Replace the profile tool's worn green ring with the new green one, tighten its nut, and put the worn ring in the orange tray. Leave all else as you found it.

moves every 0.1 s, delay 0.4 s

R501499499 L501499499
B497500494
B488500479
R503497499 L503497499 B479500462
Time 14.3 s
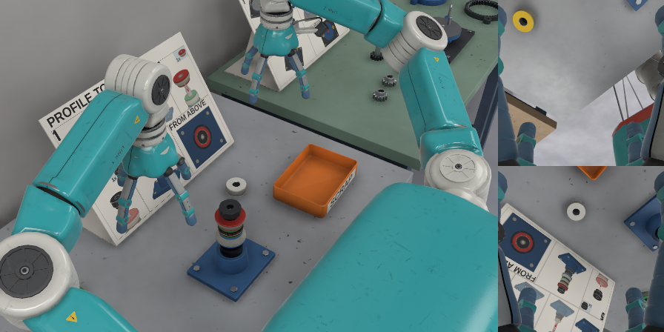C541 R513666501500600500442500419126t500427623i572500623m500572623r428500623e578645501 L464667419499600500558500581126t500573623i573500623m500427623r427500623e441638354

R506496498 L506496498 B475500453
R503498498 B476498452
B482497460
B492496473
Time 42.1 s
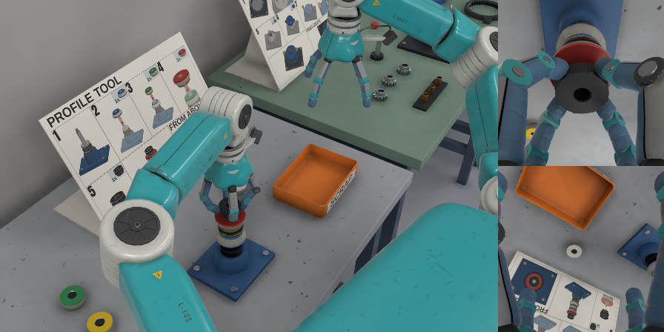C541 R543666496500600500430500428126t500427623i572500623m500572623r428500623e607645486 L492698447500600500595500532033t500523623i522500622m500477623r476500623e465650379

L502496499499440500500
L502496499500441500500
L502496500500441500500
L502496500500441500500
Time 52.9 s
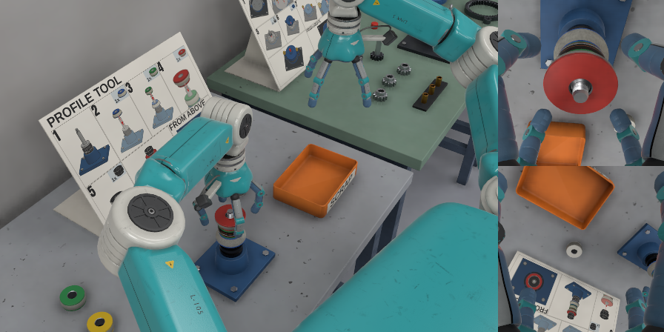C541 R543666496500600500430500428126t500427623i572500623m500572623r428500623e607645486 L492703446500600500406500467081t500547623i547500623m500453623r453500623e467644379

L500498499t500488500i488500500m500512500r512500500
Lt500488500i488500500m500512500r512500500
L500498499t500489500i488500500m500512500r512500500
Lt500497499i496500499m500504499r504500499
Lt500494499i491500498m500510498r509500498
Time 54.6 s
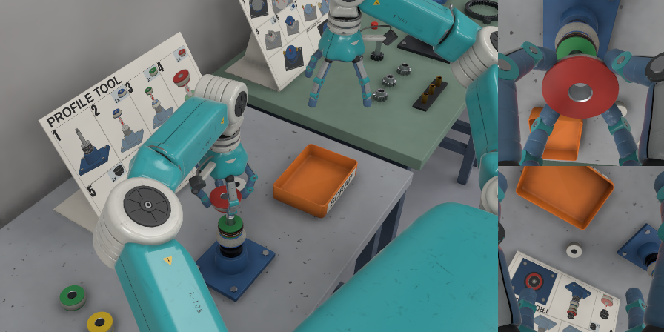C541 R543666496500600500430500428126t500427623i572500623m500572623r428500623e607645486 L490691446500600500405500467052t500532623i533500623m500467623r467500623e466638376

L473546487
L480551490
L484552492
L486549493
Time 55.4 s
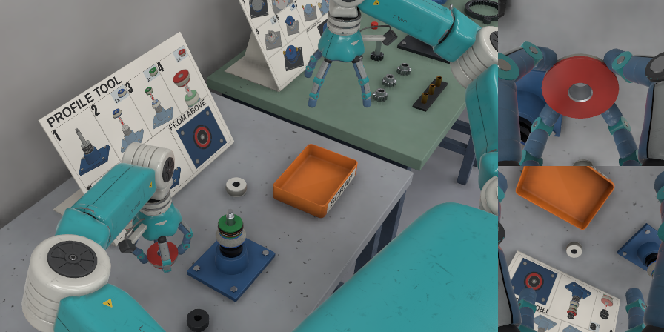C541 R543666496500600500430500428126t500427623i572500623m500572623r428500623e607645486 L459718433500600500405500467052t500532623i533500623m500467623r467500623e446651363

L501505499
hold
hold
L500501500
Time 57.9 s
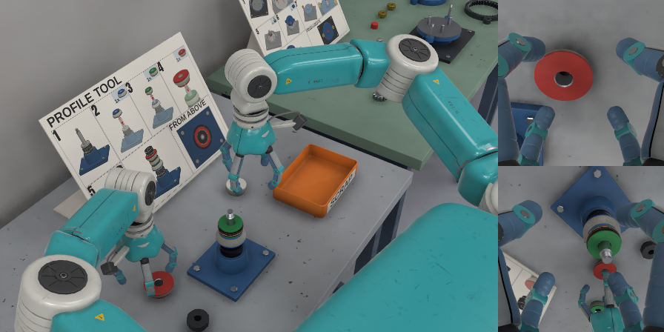C541 R500689454500600500449500414074t500453623i541500623m500541623r459500623e569645479 L450726430500600500405500467073t500543623i543500623m500457623r457500623e443656360

L459493491
L470495494
L485496497
L496498499
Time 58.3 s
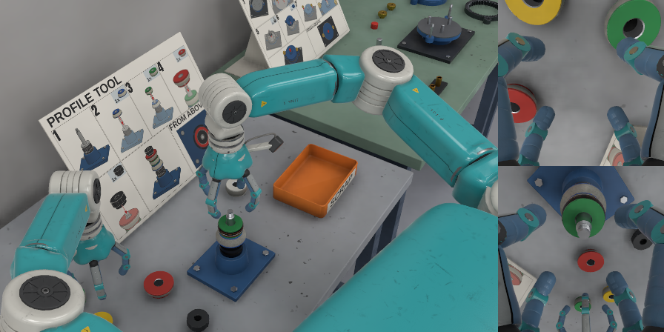C541 R492693446500600500453500412072t500457623i542500623m500542623r458500623e558648474 L428723426500600500406500467073t500544623i544500623m500457623r457500623e439657355

R501498499
hold
hold
hold
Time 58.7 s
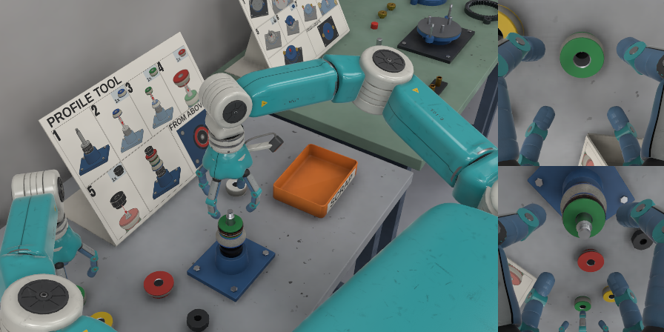C541 R492693446500600500453500412073t500457623i543500623m500543623r457500623e558648474 L417721424500600500406500467073t500544623i544500623m500457623r457500623e439659355

R501498499 L501498499
R501497499
hold
R501498499
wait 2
R502509498t500501500i498500500m500498500r502500500 L501508500t500495500i495500500m500505500r505500500
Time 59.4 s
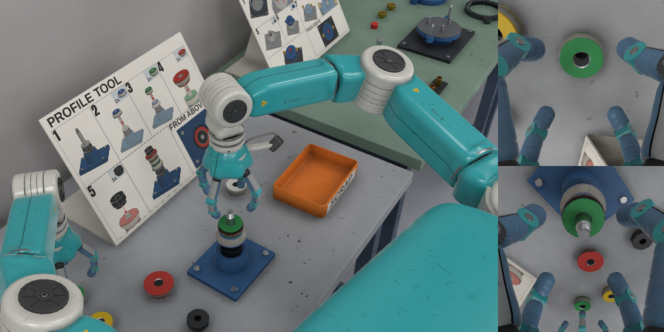C541 R492693446500600500453500412073t500457623i543500623m500543623r457500623e558647474 L417721424500600500406500467073t500544623i544500623m500457623r457500623e439659355

R502521497t500509499i487500498m500487498r513500498 L501517500
R502527498500501500500t500503500i497500500m500497500r503500500 L500522500t500499500i499500500m500501500r501500500
R502527498t500508498i489500498m500489498r511500498 L499522500t500495499i493500499m500507499r507500499
R502524498t500499501i502500501m500502501r498500501 L500521499t500498500i498500500m500502500r502500500
R501520499t500499500 L501517500t500495500i494500500m500507499r506500499
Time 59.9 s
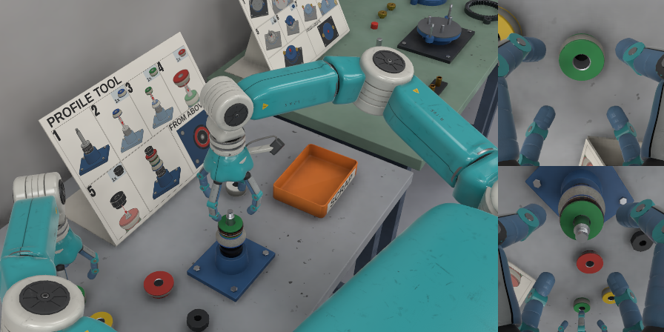C541 R492696445500600500453500412071t500458623i542500623m500542623r458500623e558648474 L417724424500600500406500467069t500541623i542500623m500459624r459500623e439659355

R501511499i504500501m500504501r496500501 L501509499t500501500i501500500m500499500r499500500
R501502499t500499500 Li501500500m500498500
Lt500502500
hold
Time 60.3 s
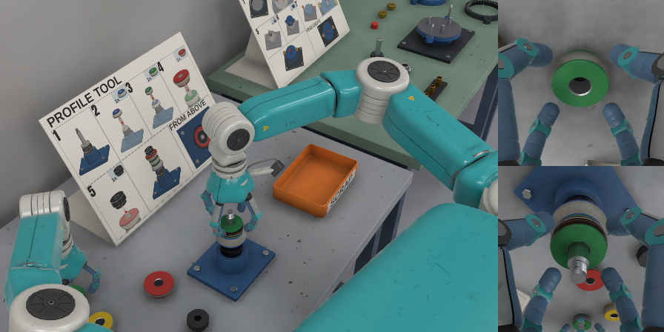C541 R493707445500600500452500412058t500463623i535500623m500535623r465500623e558654475 L417734424500600500406500467061t500537623i537500623m500463623r463500623e439665356

Rt500504500i495500500m500496500r504500500 Lt500496500i496500500m500504500r504500500
R500499500t500512500i488500500m500488500r512500500 L501498500t500489500i489500500m500512500r511500500
R500499500500499500500t500512500i488500500m500488500r512500500 L501498500t500489500i489500500m500512500r511500500
R500499500t500503499i495500499m500495499r505500499 Lt500498500i497500500m500504500r504500500
R500500500500500500500t500504498i492500497m500492497r510500497 L501498500t500495498i491500497m500509497r509500497
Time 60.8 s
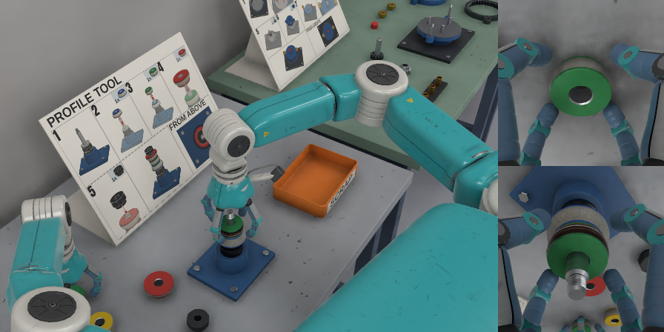C541 R493709444500600500452500412063t500462623i538500623m500538623r462500623e558656475 L417736424500600500406500467062t500538623i537500623m500462623r463500623e439667357

Rt500510496i485500494m500484494r517500493 Lt500489496i484500494m500517493r516500494
R500499500t500512495i482500492m500482492r520500492 L501497500t500487495i481500492m500519492r519500492
R500499500t500511496i483500493m500482493r519500493 L501489500i482500493r518500493
R500497500r518500493 L502479500
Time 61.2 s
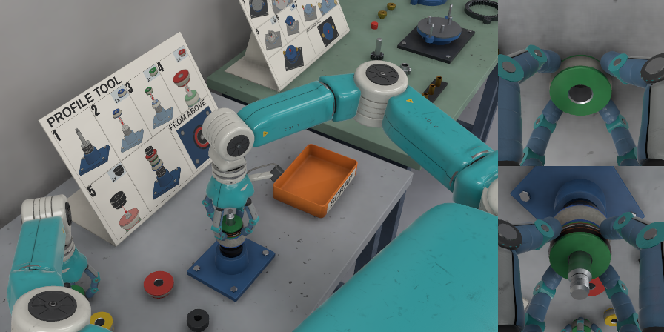C541 R492709445500600500453500412046t500470623i529500624m500530624r469500624e558656475 L417736424500600500406500467046t500530623i530500623m500470624r470500623e439667357

R500489500 L507470502t500489496
R500478500 L515465504
R500464500 L528464507
R501456501500499501500 L540466510
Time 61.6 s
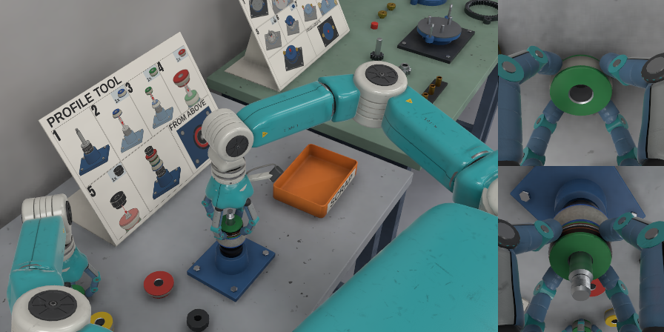C541 R492710445500600500453500412043t500472622i527500622m500528622r471500623e558656475 L417734424500600500406500467043t500528622i528500622m500472622r472500622e439666357

R507461509500496501500 L548466513
R516473518500492500500 L551465514
R526487530500488500500 L552465514
R533500539500486500500 L552465514
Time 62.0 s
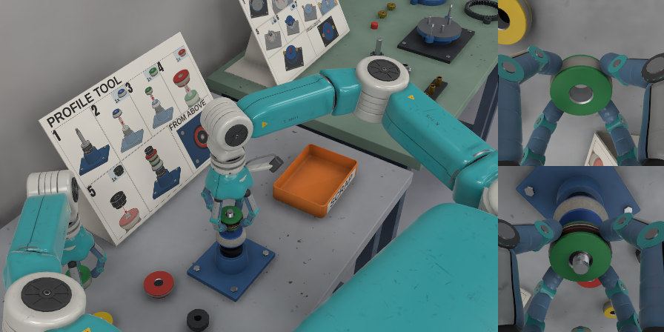C541 R492702445501600500453500412043t500472622i528500622m500528622r471500623e558652475 L424721426500600500406500467043t500528622i528500622m500472622r472500622e439658356

R536509545500485500500 L552465514
R538515546500485500500 L552467514
R538521545500485500500 L555473515
R537524544501484500500 L557480515
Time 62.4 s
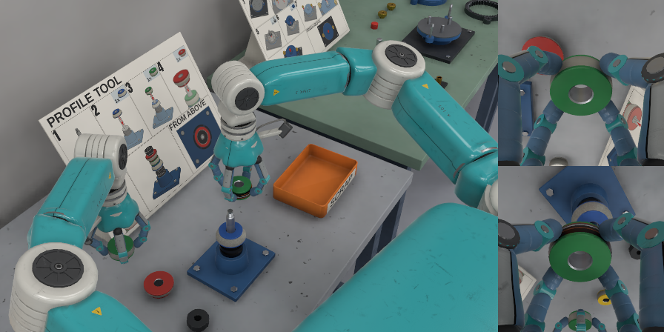C541 R498691453500600500463500407043t500472622i527500622m500528622r471500623e566647478 L445707432500600500406500467043t500528622i528500622m500472622r472500622e444648360

R536526544501484500500 L554488515
R536526544500484500500 L548494513
R536525544500484500500 L537501509
R534524542501485500500 L524506506
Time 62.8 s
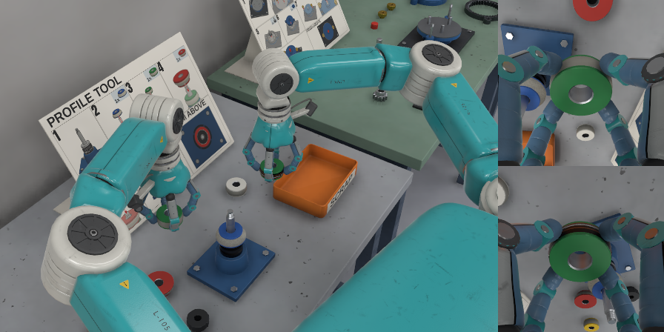C541 R514698473500600500485499401043t500472622i527500622m500528622r471500623e585652486 L468694439500600500406500467043t500528622i528500622m500472622r472500622e455640368

R528520534501487500500 L511505502
R522514525500490500500
R512506514500495500500 L500498499
R504500503
